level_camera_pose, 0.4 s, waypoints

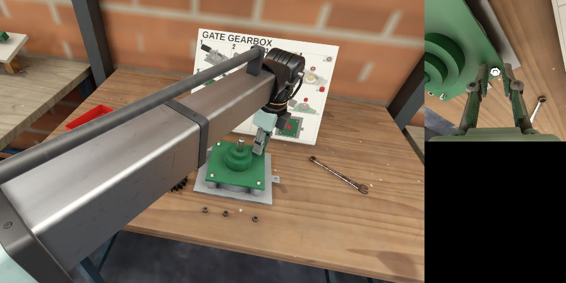R 163 447 477, 0 100 0, 61 0 79, 21. Base. Camera 512, 4 68 74, 100 -6 0
R541612369500600500561500579021 B500500500

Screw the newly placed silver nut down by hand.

R541612369500600500496500600000
